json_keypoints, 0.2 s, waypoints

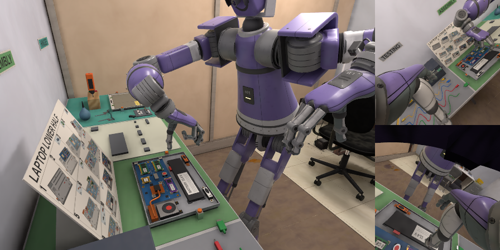R 369 8 154, -1 1 -100, -96 29 1, 81, tips 15 -1 124, 24 95 125, 6 95 125, -10 40 66. L 324 381 317, 0 0 -100, -90 44 0, 96, tips 15 12 123, 21 -106 124, 4 -106 125, -13 -107 122. Base. Camera 750 538 528, -54 -72 -43, -80 60 -1
{"right": {"points": [369.2, 7.1, 274.2, 417.0, -6.7, 153.8, 320.0, 22.7, 154.6], "thumb": [15.2, -1.5, 124.4], "index": [23.9, 95.1, 125.4], "middle": [6.3, 94.6, 125.3], "ring": [-9.7, 40.5, 66.0]}, "left": {"points": [324.2, 381.5, 436.8, 271.7, 406.7, 316.9, 376.1, 356.2, 316.6], "thumb": [15.1, 12.0, 123.1], "index": [21.1, -105.7, 124.2], "middle": [4.0, -106.2, 125.3], "ring": [-12.5, -106.9, 121.5]}, "base": [0.0, 0.0, 0.000]}

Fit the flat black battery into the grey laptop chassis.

{"right": {"points": [369.5, 7.7, 281.4, 417.3, -6.3, 161.0, 320.3, 23.2, 161.8], "thumb": [15.3, -1.8, 124.2], "index": [23.8, 95.7, 125.3], "middle": [6.4, 95.3, 125.1], "ring": [-9.8, 40.0, 65.4]}, "left": {"points": [324.4, 381.0, 436.9, 271.8, 406.4, 317.0, 376.2, 355.9, 316.7]}, "base": [0.3, 0.3, 0.000]}
